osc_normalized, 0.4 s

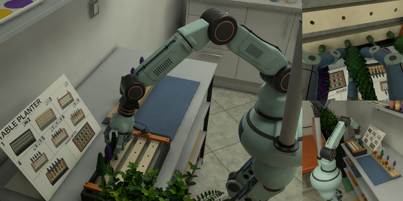R 508 425 125, 20 25 -95, 54 78 32, 30, tips 0 -22 146, 21 12 146, -19 12 146. Base. Camera 80 1215 981, 28 -76 -59, -94 -34 0

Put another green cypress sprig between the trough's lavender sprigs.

[0.001, -0.002, -0.003, 0.000, 0.000, 0.000, 0.40, 0.000, -0.076, 0.010, 0.077, 0.041, 0.013, -0.077, 0.042, 0.014, 0.000, 0.000, 0.000]
